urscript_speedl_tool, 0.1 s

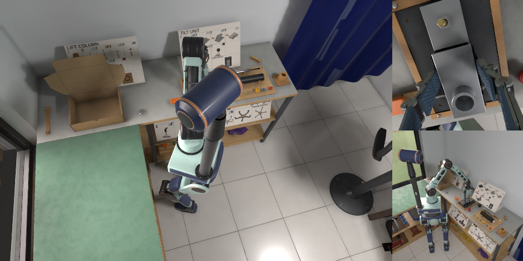R 84 1317 1038, 0 100 0, 97 0 26, 64. Base. Camera 1392, 5 88 47, 100 -6 0

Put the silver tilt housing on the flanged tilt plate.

speedl(in_tool([0.000, 0.000, 0.000, -0.01, 0.02, 0.04]), a=5)
rq_move(119)
set_base([0.000, 0.000, 0.00])
